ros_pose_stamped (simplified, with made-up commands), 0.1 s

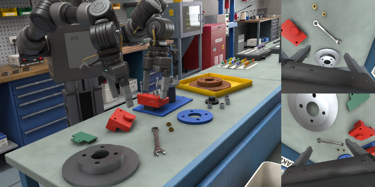R 664 -65 191, -1 18 -98, -100 -1 1, 110. L 665 56 192, 0 -18 -98, 100 1 0, 110. Base. Camera 1467 -384 459, -86 42 -29, 45 89 -7
right_pose: {position: {x: 0.6645, y: -0.0650, z: 0.1906}, orientation: {x: -0.707, y: 0.702, z: 0.065, w: 0.060}}
right_gripper: {position: 0.1096}
left_pose: {position: {x: 0.6649, y: 0.0556, z: 0.1920}, orientation: {x: 0.701, y: 0.708, z: -0.062, w: 0.062}}
left_gripper: {position: 0.1096}
base: {forward: 0.0000, left: 0.0000, turn_left: 0.000}

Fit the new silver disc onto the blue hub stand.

right_pose: {position: {x: 0.6641, y: -0.0642, z: 0.1910}, orientation: {x: -0.707, y: 0.701, z: 0.065, w: 0.060}}
left_pose: {position: {x: 0.6641, y: 0.0555, z: 0.1918}, orientation: {x: 0.701, y: 0.708, z: -0.062, w: 0.062}}
base: {forward: 0.0265, left: -0.0014, turn_left: -0.112}
